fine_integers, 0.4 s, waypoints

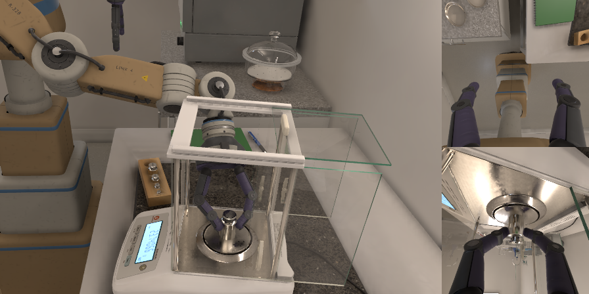R 511 -631 108, 7 -71 -70, 100 10 0, 21, tips 0 -18 145, 0 19 146. L 282 -37 250, 0 0 -100, 0 -100 0, 126, tips 0 75 146, 0 -74 147. Camera 405 -1136 568, 14 85 -52, 99 -12 7
51139,-63139,10839,16586,18294,-6926,2069,0,-1817,14537,0,1912,14596,28186,-3731,25026,-31397,3,32,12610,0,7457,14601,0,-7407,14654

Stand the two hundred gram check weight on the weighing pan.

51151,-63117,10874,16585,18288,-6921,2436,0,-2114,14538,0,2235,14603,28192,-3740,25024,-31406,1,17,12610,0,7457,14601,0,-7407,14654
